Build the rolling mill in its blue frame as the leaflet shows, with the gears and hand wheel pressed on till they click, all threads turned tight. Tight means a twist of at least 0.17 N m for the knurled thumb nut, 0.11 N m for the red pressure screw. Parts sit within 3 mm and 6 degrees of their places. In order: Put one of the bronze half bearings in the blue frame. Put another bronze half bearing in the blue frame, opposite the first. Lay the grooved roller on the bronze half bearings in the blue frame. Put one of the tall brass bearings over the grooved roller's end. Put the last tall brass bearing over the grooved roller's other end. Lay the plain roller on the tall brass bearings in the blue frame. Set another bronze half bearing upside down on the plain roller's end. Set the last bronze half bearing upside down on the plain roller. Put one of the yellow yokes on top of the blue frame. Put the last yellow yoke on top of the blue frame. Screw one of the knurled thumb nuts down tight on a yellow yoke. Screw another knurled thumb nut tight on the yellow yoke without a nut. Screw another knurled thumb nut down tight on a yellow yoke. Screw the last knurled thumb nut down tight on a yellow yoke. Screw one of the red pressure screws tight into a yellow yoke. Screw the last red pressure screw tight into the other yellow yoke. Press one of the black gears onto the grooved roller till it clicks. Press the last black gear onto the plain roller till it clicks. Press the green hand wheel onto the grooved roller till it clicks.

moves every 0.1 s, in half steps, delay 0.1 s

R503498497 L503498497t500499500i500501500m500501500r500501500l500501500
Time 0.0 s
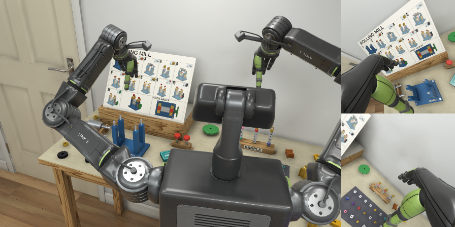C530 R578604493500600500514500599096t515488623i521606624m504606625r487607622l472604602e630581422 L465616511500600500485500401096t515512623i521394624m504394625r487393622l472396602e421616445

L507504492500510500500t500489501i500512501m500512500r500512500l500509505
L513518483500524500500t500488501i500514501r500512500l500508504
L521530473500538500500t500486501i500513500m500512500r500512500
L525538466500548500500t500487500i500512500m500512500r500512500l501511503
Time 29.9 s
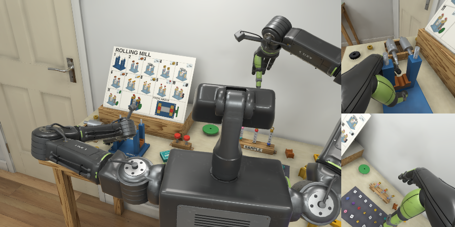C530 R577604493500600500514500599096t515488623i521606624m504606625r487607622l472604602e630581422 L448688523518581556595502467040t515480624i521424626m504426625r487425622l473424610e411633434

L503470503478500510500
L503470503471498512500i500501500
L503470503467498511500
L503468505467500513500
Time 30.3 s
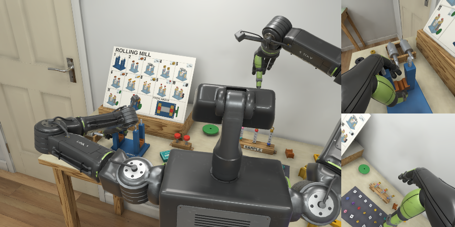C530 R578604493500600500514500599096t515488623i521606624m504606625r487607622l472604602e630581422 L448682523514589544594502467039t515480624i521426625m504426625r487426622l473424610e413629438

L503470505467500513500
L503470505465500512500
L503468503465500512500
L505462504469498514500
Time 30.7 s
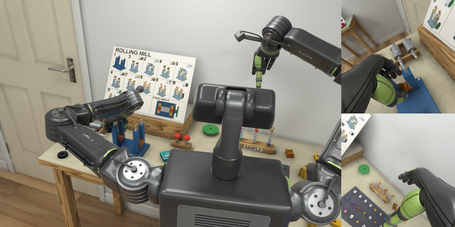C530 R577604493500600500514500599096t515488623i521606624m504606625r487607622l472604602e630581422 L448676523506598519594501467038t515480624i521427625m504426625r487426622l473424610e420624446

L503454503473498513500
L501442502483500507500e528468519
L500434500493500502500
L499436496
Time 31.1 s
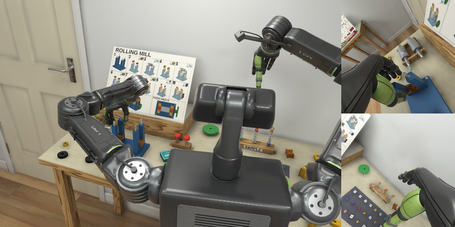C530 R578604494500600499514500599096t515488623i521606624m504606625r487607622l472604602e630581422 L448667524498600500594502467038t515480624i521427625m504426625r487426622l473424610e427618453

L501446496
L501466498
hold
hold
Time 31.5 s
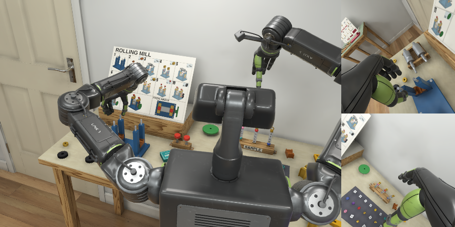C530 R577604493500600500514500599096t515488623i521606624m504606625r487607622l472604602e630580422 L448656523498600499594502467038t515480624i521427625m504426625r487426622l473424610e428614452

hold
hold
Lt500503501i500495501m500498501r500501500
Lt499513502i501484502m501490502r501512495l501507499
L502496499t500524501i502478501m501479502r502530476l504523490
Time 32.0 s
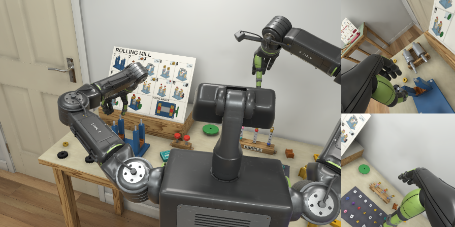C530 R577604493500600500514500599096t515488623i521606624m504606625r487607622l472604602e630581422 L448656523498600499594502467040t515481624i521426626m504426625r487426622l473424610e428614452

Lt500527498i503474498m502473500r503531457l507537469
Lt500519497m502478498r502518454l504527458
Lr501505474l502511463
Ll500501483
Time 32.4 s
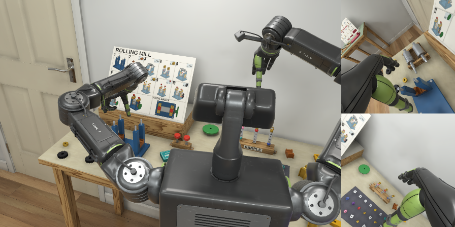C530 R577604493500600500514500599096t515488623i521606624m504606625r487607622l472604602e630581422 L448656524498600499594502467096t515509624i524397625m506398626r490460579l479461579e428614452

Li500499500r500500498l501500496
Lr500500498l500500498
L496498499499506502500t500486501i500514501m500510500r500499496l500499497
L484498504501520502500t500484501i500512501m500512500
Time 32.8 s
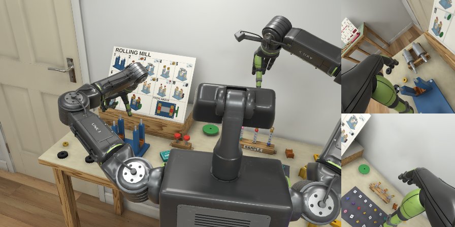C530 R577604493500600500514500599096t515488623i521606624m504606625r487607622l472604602e630580422 L448656524498600499594502467096t515512623i524394624m506394625r490461569l479462562e428614452

L471498508503534503500t500486501i500512500m500512500
L460496515503548505500t500488500i500511500m500512500
L453496517505556506500t500486500i500512500m500512500e457514456
L450498521507562506500i500512500m500512500
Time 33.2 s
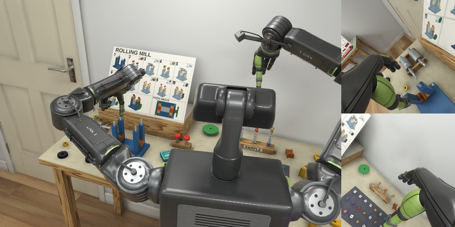C530 R578604493500600500514500599096t515488623i521606624m504606625r487607622l472604602e630581422 L442656526495600501584504446069t515494625i524411625m506409625r490460566l479461559e423616447

L448498520507566506500t500496500i500505500m500506500
L446498521507566506500t500498500i500504500m500505500
L446498521507564506500i500501500m500501500
L446498521505566506500t501492499i499505499m500504499r500500498l500500499
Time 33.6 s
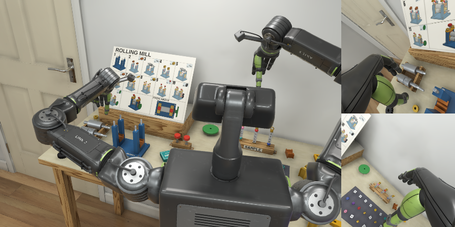C530 R577604493500600500514500599096t515488623i521606624m504606625r487607622l472604602e630580422 L430656531493599508550510414049t515484625i524421625m506420625r490460566l479461559e413621436

L446506521505566506500t500499500i500502500m500501500r500499500l501500500
L446524519507564506500t500501500i500500501m500502500r500500501
L446544519507562506500i500498500r500500501l500500501
L451564519507556506500
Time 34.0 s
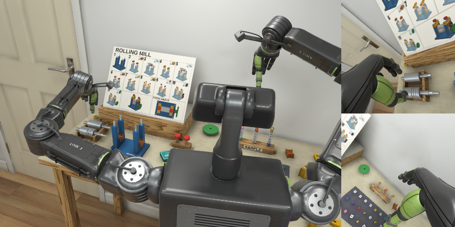C530 R577604493500600500514500599096t515488623i521606624m504606625r487607622l472604602e630580422 L419659536494599514504514401043t515482624i524424626m506422625r490460566l479461559e410626431

L457574516507548506500
L472570508505532506500
L485558502503518503500
L496550499501510502500
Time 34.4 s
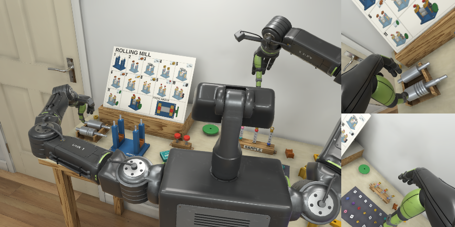C530 R577604494500600500514500599096t515488623i521606624m504606625r487607622l472604602e630580422 L410674540497598519470517406045t515483624i523423625m506423625r490460566l479461560e411631434

Re498500499 L501538498e504506507
L503518497
L501502496
hold
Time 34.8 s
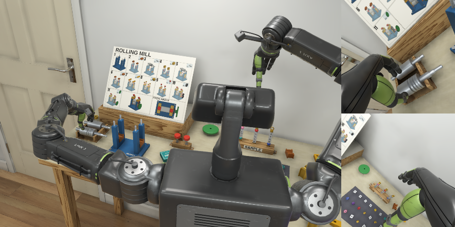C530 R578604493500600500514500599096t515488623i521606624m504606625r487607622l472604602e630580422 L409682541497598520466518408045t515483624i523423625m506423625r490460566l479461560e412633435

hold
L503498497
L504502499
L504506499
L504508499
